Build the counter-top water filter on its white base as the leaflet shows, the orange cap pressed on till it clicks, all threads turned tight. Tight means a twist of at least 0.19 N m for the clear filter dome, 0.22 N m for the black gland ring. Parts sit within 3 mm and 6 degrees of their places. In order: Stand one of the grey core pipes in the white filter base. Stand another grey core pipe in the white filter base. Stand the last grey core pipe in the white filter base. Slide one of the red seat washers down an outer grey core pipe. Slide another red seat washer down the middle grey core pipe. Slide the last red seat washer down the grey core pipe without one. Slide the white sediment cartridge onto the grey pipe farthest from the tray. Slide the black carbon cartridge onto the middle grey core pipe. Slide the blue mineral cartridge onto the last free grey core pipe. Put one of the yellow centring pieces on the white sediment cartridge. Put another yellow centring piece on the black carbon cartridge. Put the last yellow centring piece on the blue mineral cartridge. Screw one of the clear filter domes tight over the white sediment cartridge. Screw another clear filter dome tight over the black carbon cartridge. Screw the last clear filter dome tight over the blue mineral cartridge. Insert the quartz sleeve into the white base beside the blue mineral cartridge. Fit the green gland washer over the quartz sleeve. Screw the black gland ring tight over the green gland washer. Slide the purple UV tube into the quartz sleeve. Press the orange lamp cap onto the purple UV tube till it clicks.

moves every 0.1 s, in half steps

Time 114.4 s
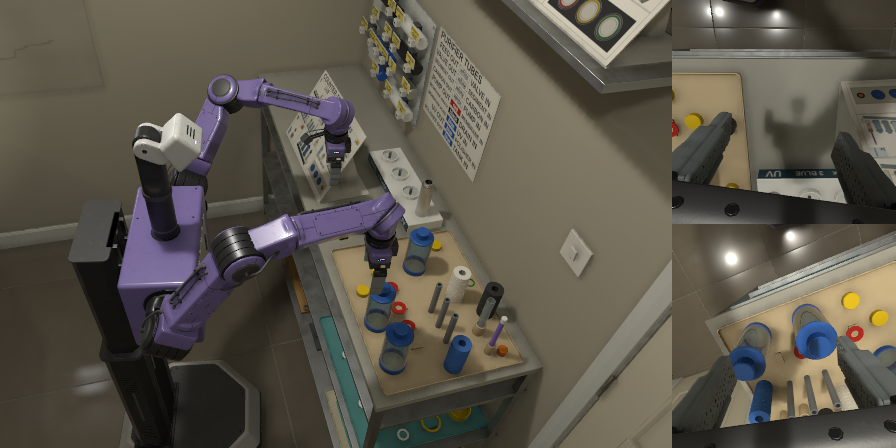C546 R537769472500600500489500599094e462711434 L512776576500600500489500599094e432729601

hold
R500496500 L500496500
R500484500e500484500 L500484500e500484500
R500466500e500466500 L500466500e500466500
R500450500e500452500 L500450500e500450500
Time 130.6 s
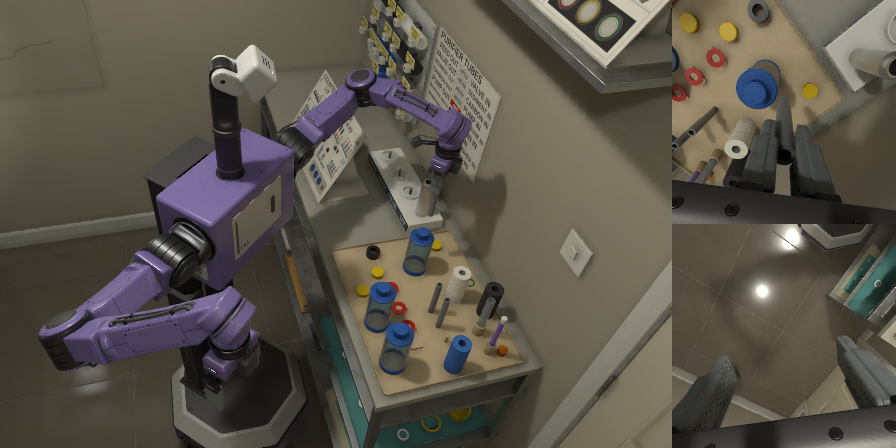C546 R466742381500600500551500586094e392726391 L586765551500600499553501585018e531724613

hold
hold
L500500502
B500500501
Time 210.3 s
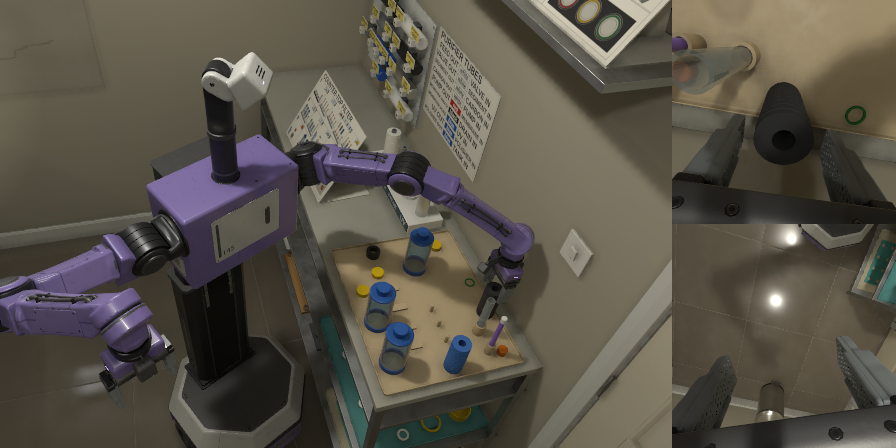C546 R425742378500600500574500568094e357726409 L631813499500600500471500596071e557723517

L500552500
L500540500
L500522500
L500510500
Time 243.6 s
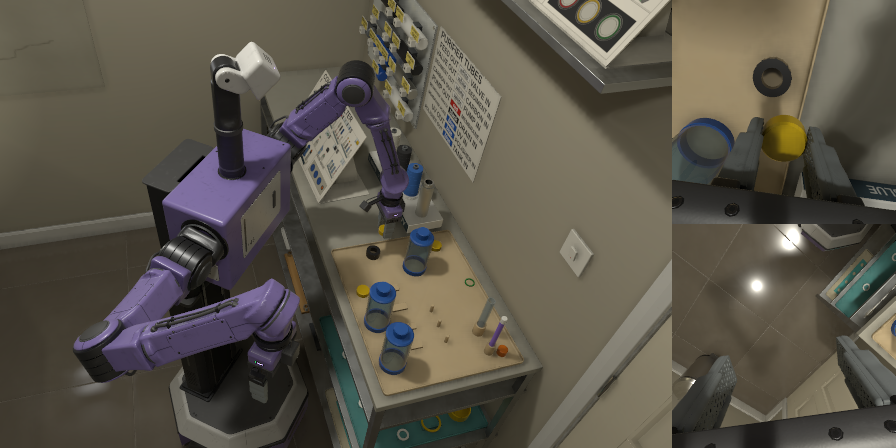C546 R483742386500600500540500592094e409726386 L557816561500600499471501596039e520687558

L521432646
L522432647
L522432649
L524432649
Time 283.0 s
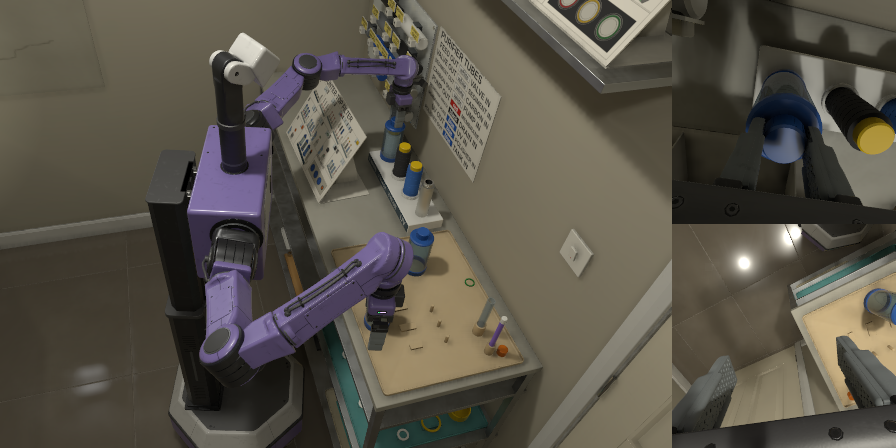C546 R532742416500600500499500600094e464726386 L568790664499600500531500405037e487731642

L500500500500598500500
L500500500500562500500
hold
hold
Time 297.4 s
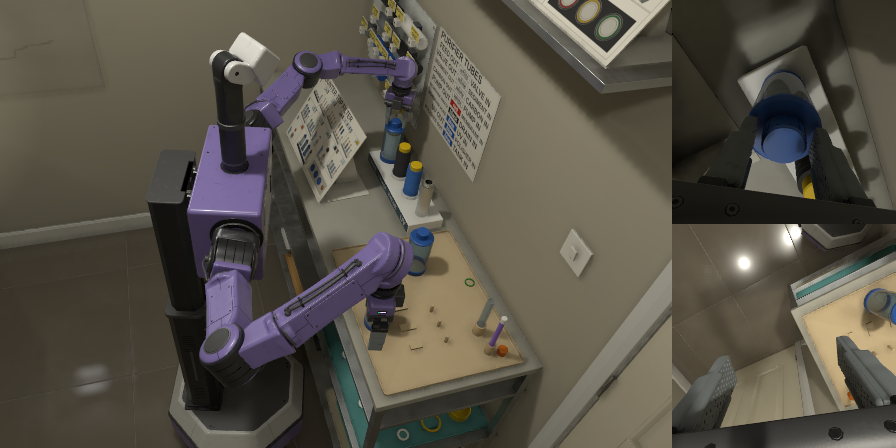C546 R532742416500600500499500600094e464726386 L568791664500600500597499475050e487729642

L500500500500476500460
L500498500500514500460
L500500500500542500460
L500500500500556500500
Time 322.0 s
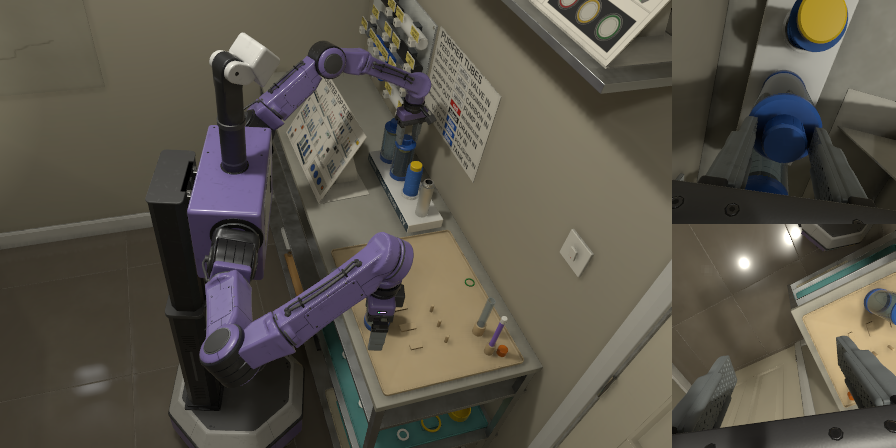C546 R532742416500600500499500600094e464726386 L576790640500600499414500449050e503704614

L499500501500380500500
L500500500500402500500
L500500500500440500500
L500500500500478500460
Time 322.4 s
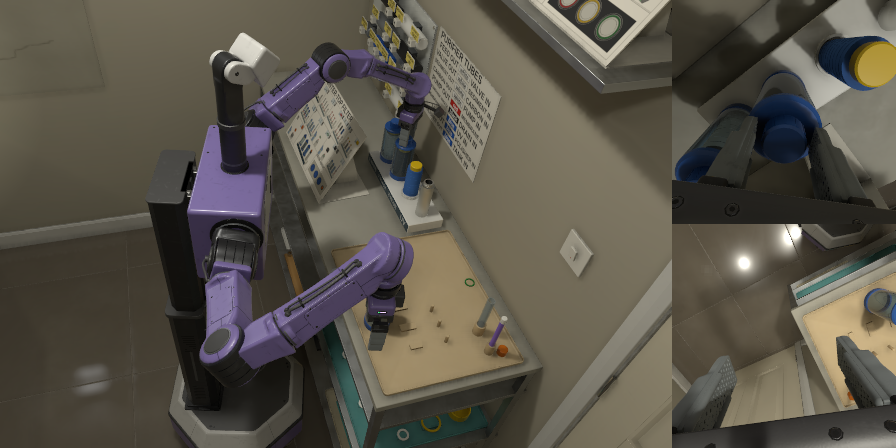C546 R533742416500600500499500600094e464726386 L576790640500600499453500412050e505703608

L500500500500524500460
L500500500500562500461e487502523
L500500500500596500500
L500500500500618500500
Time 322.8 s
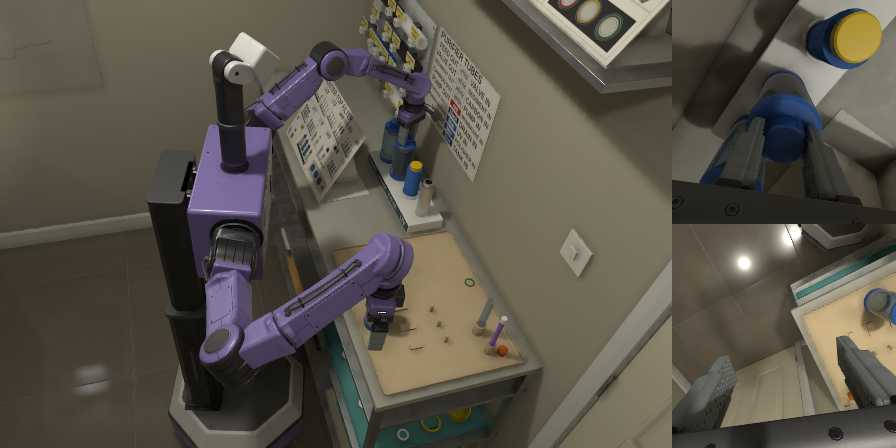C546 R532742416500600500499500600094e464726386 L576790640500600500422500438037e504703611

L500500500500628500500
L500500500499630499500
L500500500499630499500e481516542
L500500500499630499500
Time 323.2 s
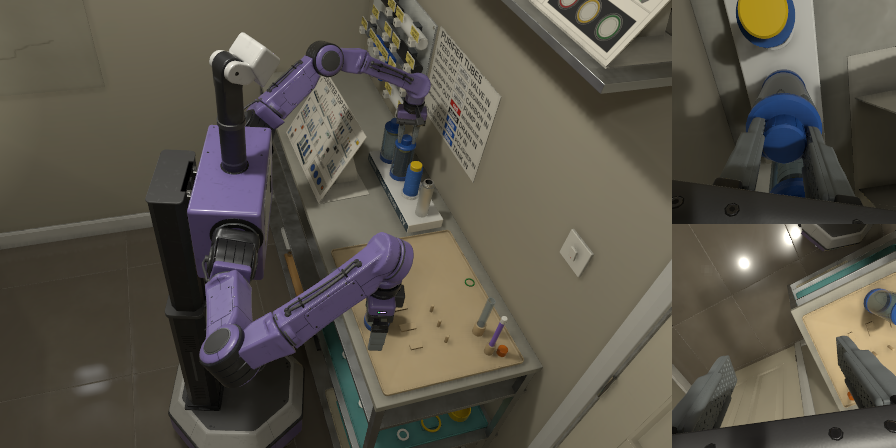C546 R532742416500600500499500600094e464726386 L576791640500600500401500515037e501705617

L500500500499630501500
L500500500499630501500e483526539
L500500500499630501500
L500500500499632501500
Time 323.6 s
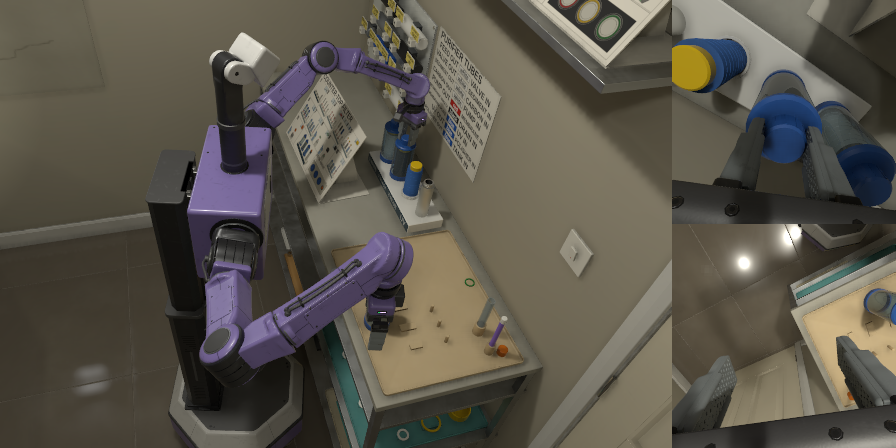C546 R532742416500600500499500600094e464726386 L576791640500600500444499583037e498709624

L500500500500630500500
L500500500500630500500
L500500500500630500500
L500500500500632500500e488530527
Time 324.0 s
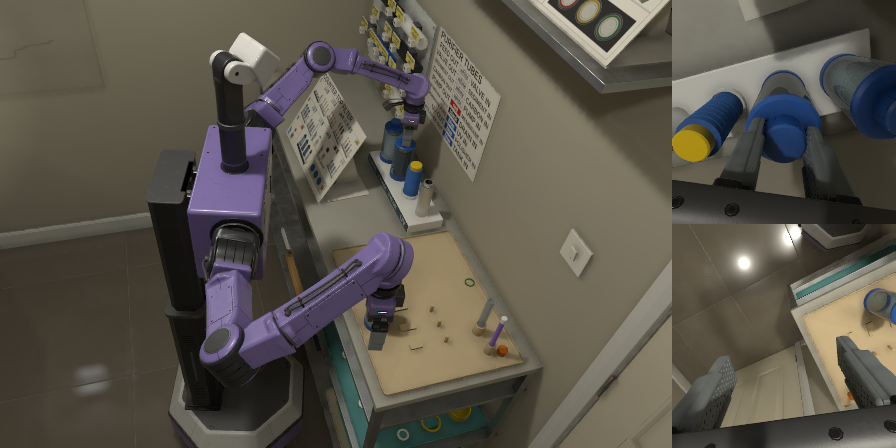C546 R532742416500600500499500600094e464726386 L576791640500600501513499599037e496713629

L500500500500630500500
L500500500500630500500
L500500500500630500500
L500500500500630500500
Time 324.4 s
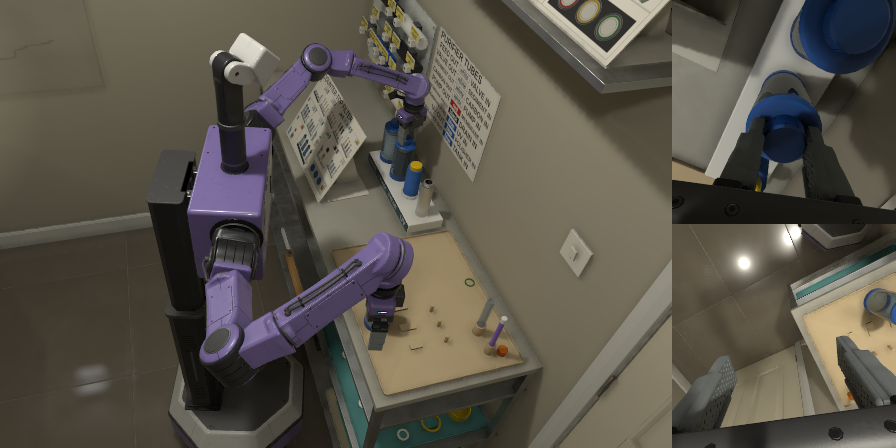C546 R532742416500600500499500600094e464726386 L576791640500600501587499549037e494718633

L500500500500630500500e494528519
L500500500500630500500
L500500500500632500500
L500500500500632500500
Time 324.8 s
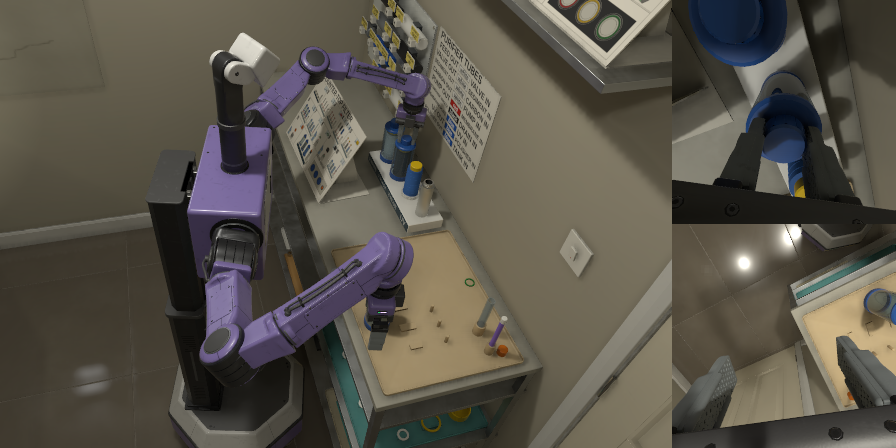C546 R532742416500600500499500600094e464726386 L576791640501600501595500468037e493722636

L500500500500630500500
L500500500500630500500
L500500500500630500500e496524510
L500500500500628500500
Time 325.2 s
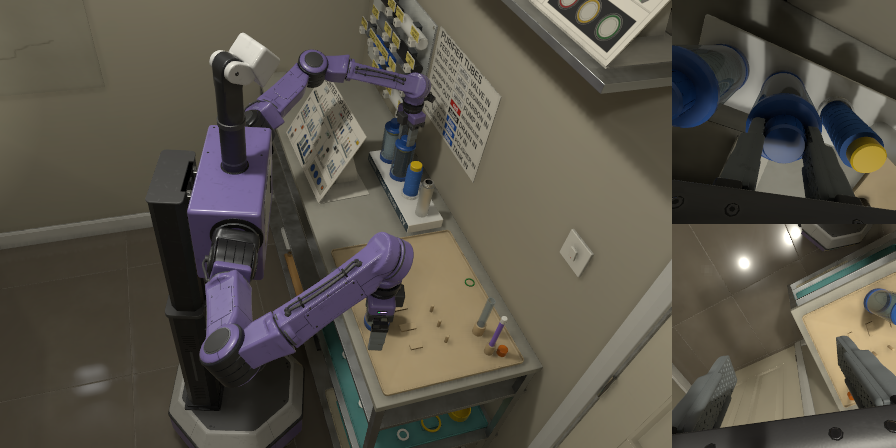C546 R532742416500600500499500600094e464726386 L576791640501600500541500409037e492726638

L500500500500616500500
L500500500500596500500
L500498500500562500500
hold
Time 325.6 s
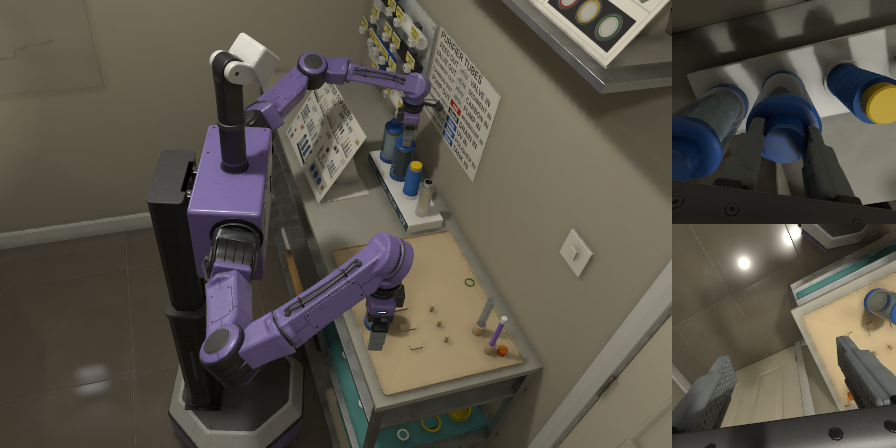C546 R533742416500600500499500600094e464726386 L576791640501600499488499401037e492728639

hold
hold
L500498500500468500513
L500498500500436500500
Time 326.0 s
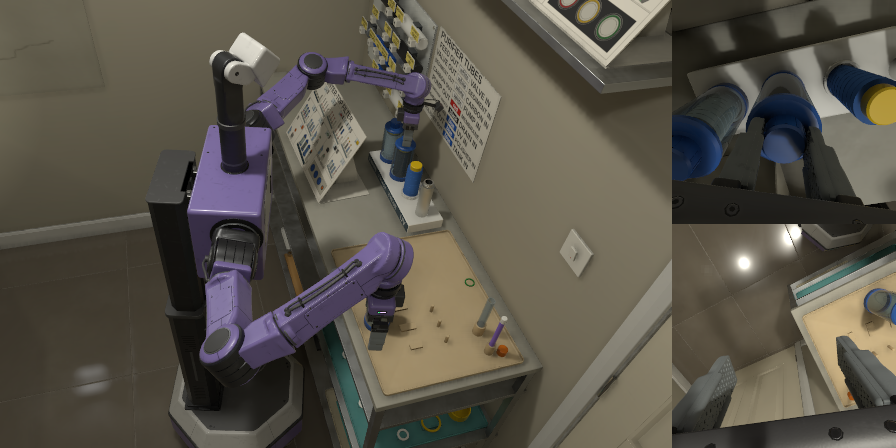C546 R532742416500600500499500600094e464726386 L576791640501600499491499400038e492728639

L500498500500404500500e500490497
L500500500501390501500
L500502500501382501500
L500500500500382500500
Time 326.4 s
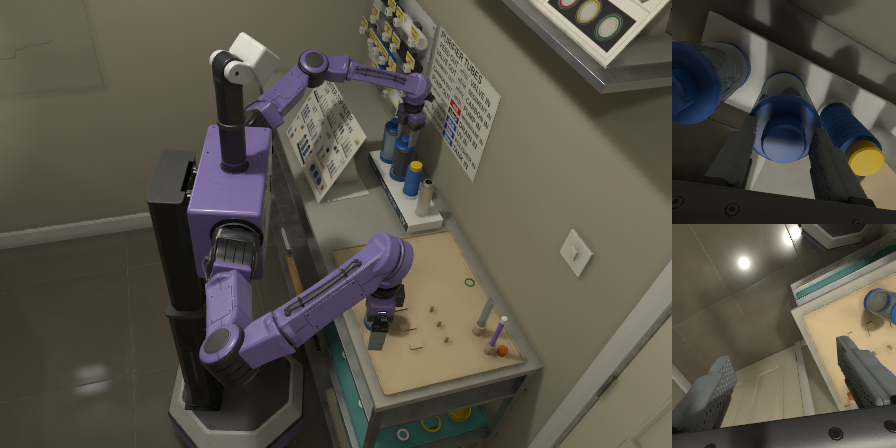C546 R532742416500600500499500600094e464726386 L576791640500600500561500421050e492726638

L499500499500390500500
L499498501500406500500e501490496
L500500500500440500500
L500500500500476500460
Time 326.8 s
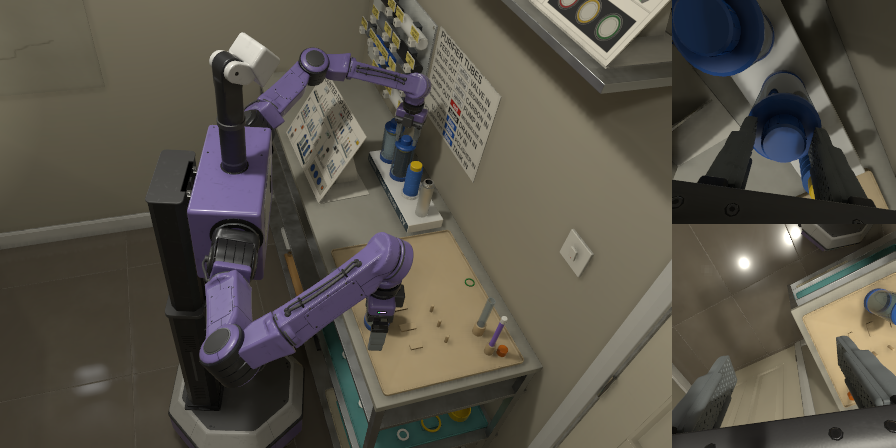C546 R532742416500600500499500600094e464726386 L576791640500600501592500461050e493723637

L500500500500514500460
L500500500500542500460
L500500500500556500490
L500500500500560500490
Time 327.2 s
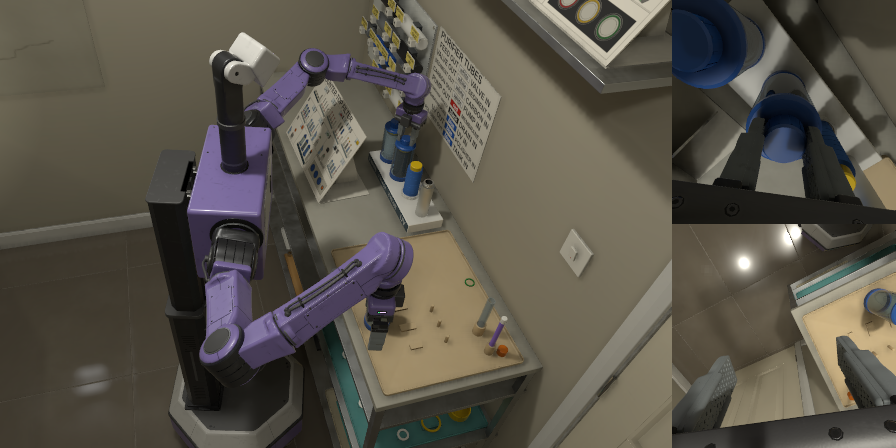C546 R532742416500600500499500600094e464726386 L576791640500600500581500441037e492724637

L500500500500562500490
L500500500500560500500
L500500500500556500500
L500500500500550500500
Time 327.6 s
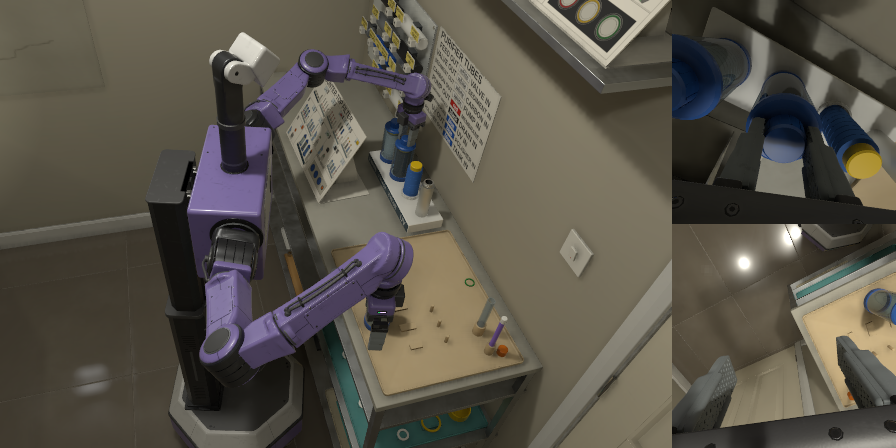C546 R532742416500600500499500600094e464726386 L576791640501600500554500416037e492725638

L500500500500548500500
L500500500500546500500
L500500500500532500500
hold
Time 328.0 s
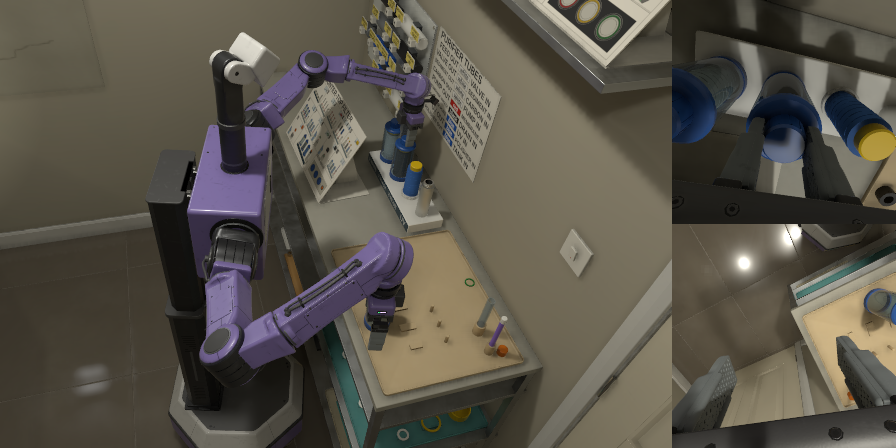C546 R532742416500600500499500600094e464726386 L576791640501600500533500406037e492726638

L500500500500506500500
hold
hold
L500500500500502500519
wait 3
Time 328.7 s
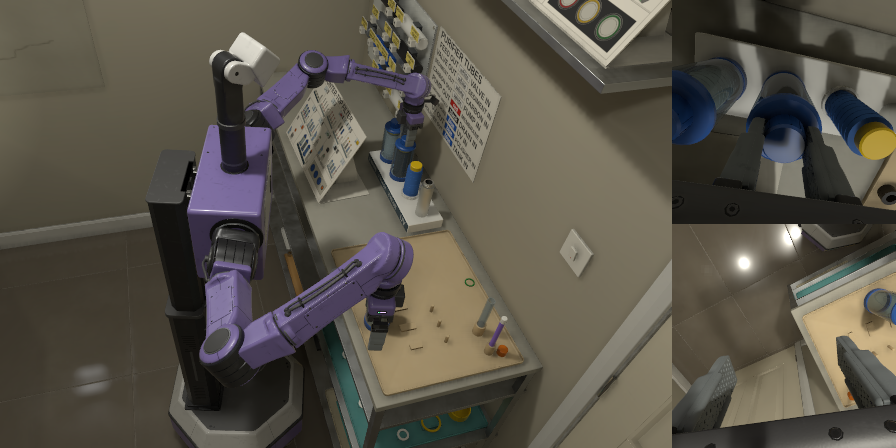C546 R532742416500600500499500600094e464726386 L576791640501600500532500405039e492726638

hold
hold
L500496500
L500478500
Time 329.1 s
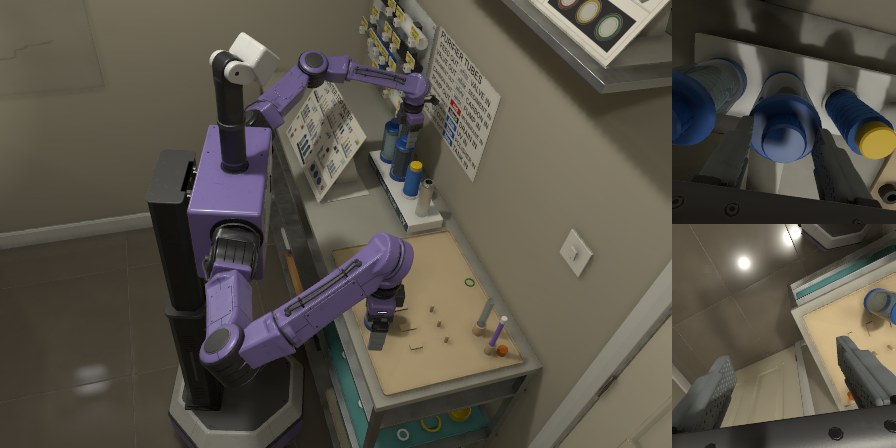C546 R533742416500600500499500600094e464726386 L576791640500600500532500405056e492726638

L500456497e497494500
L497442486500494500500
L493442469500486500500
L489456438500472500500
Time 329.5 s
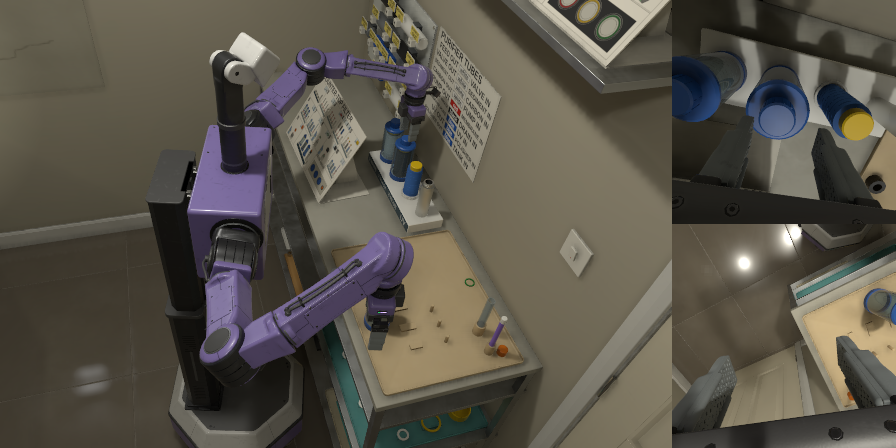C546 R532742416500600500499500600094e464726386 L575781637501600500537500407056e491724638

L483474406500458500500
L481490379499446501500
L477502365499438501500
L475508358499434501500
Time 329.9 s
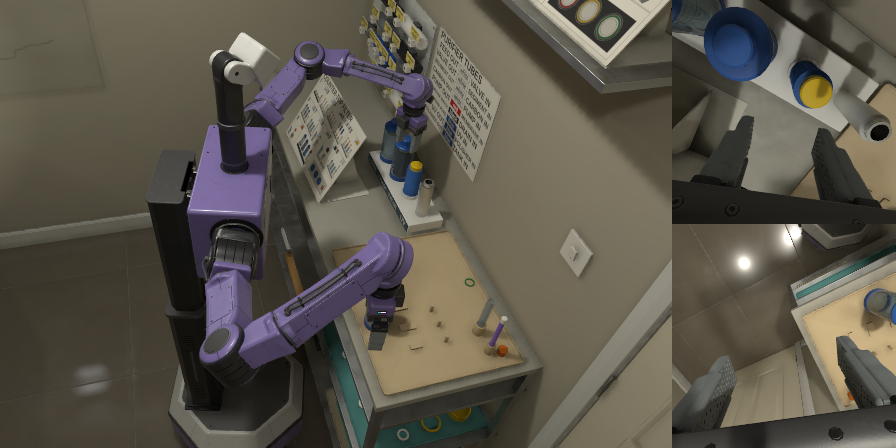C546 R532742416500600500499500600094e464726386 L572780615501600500566500425056e490718636

L475510355499434501500e518462468
L475510355499434501500e525460458
L474512357499436501500e529458451
L476512367499440501500e530456443
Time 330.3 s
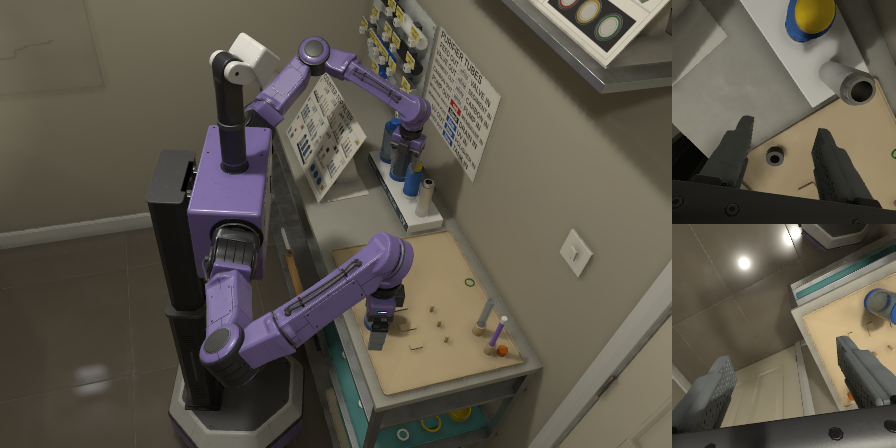C546 R532742416500600500499500600094e464726386 L567781589500600501590500457056e494710629

L478510379499444501500e529460442
L483508403499454501500e525470449
L487506426499466499500
L494502456499480499500
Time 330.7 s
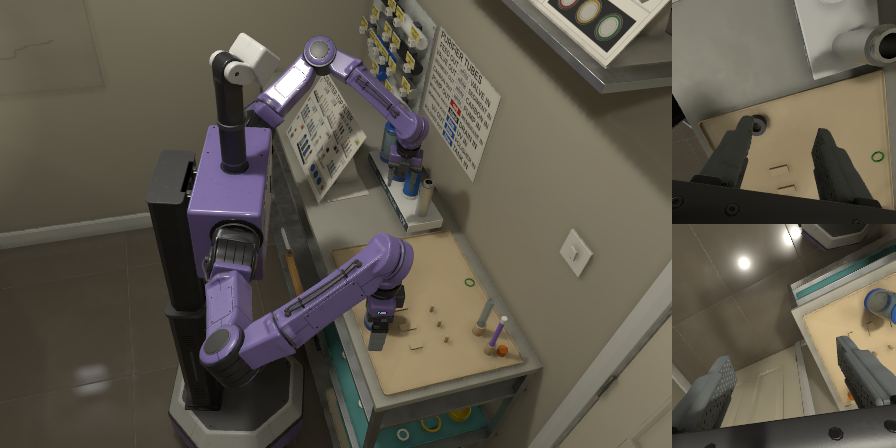C546 R533742416500600500499500600094e464726386 L564783572500600501599500483056e499704619

hold
hold
hold
hold
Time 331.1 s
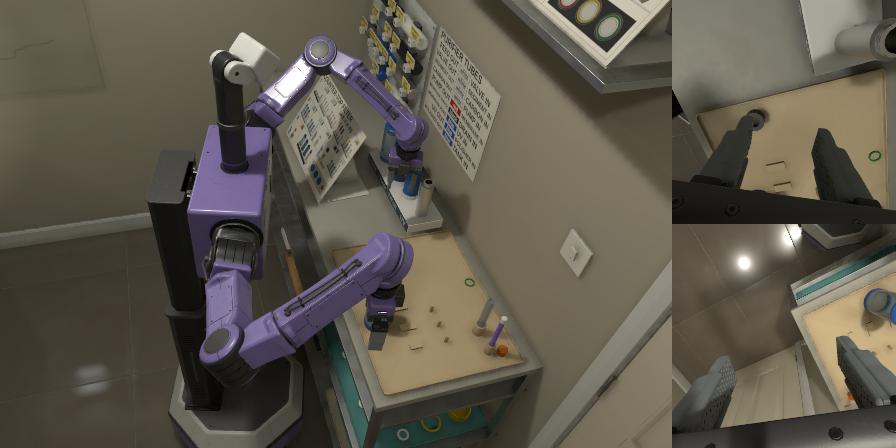C546 R532742416500600500499500600094e464726386 L564783571500600500599500486056e499703618

B500500499
B500500489
B500500472
R497500497 L500500497 B500500456
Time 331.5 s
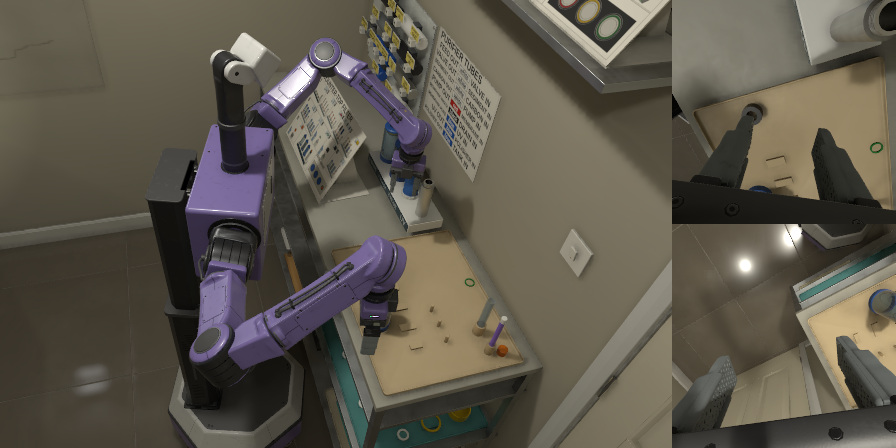C546 R527742412500600500504500600094e460726385 L567783565500600500598500480056e502703616

B500500453
B500500462
B500500481
R503498507
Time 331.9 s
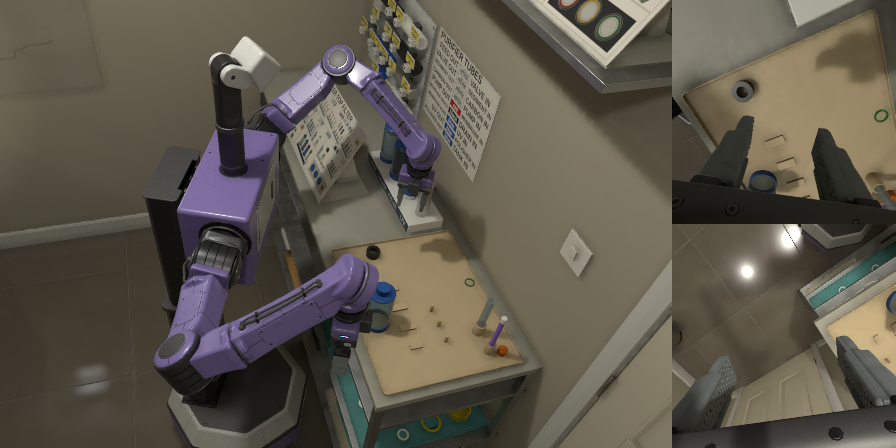C546 R517742403500600500513500599094e445726384 L570783551500600501596500471056e513703608

L502502508
hold
hold
L498498496
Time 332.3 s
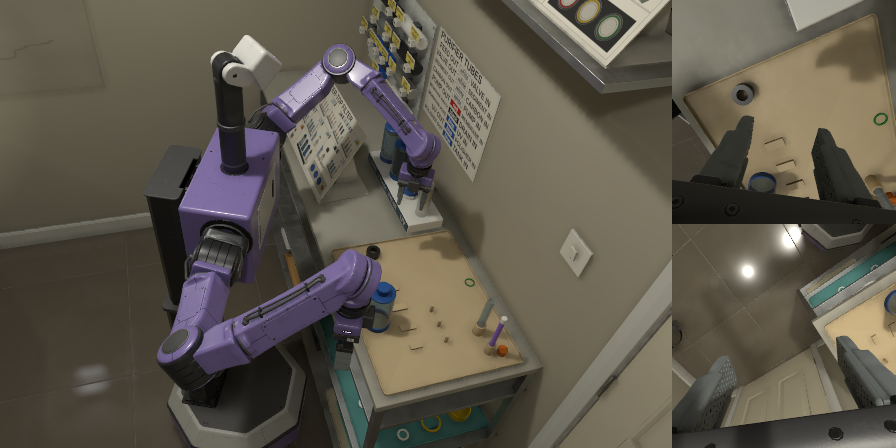C546 R518742404500600500513500599094e446726384 L570783553500600500596500472056e512703608

hold
hold
hold
hold
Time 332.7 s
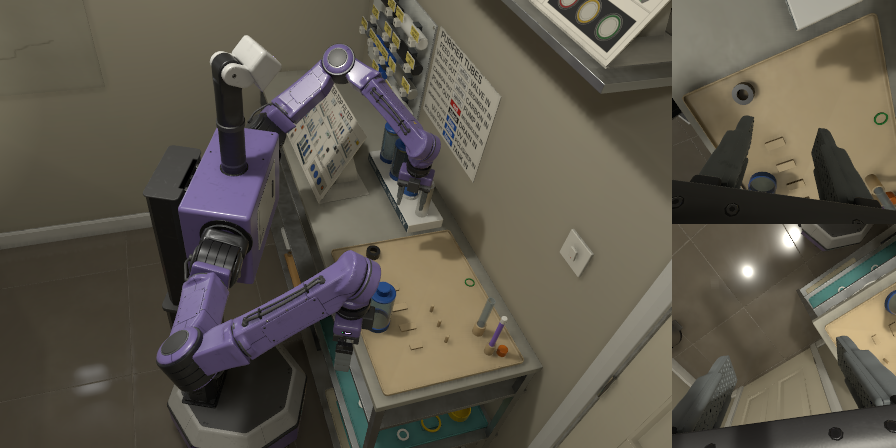C546 R518742404500600500513500599094e446726384 L570783553500600500596500472056e512703608

hold
hold
L491502477500490500500
L484504453500478500500
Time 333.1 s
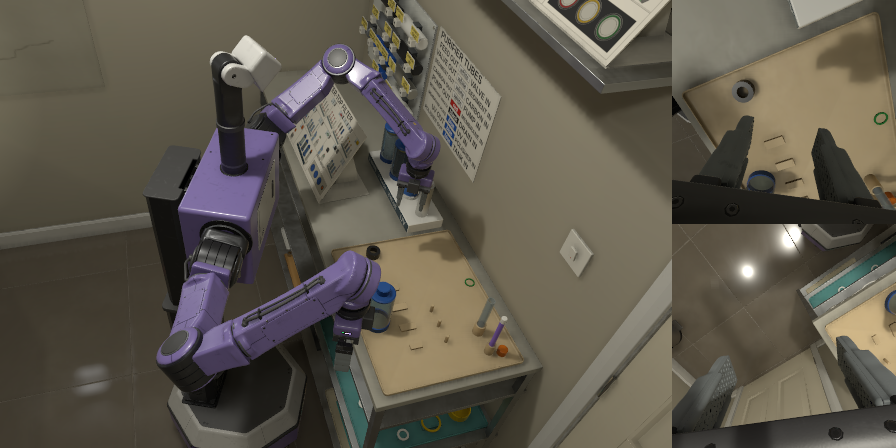C546 R517742404500600500513500599094e446726384 L570783552500600500596500473056e513703608

L473508419500462500500
L467508392500450500500
L460510371500440500500e513470397
L455512360500436500500e509474385
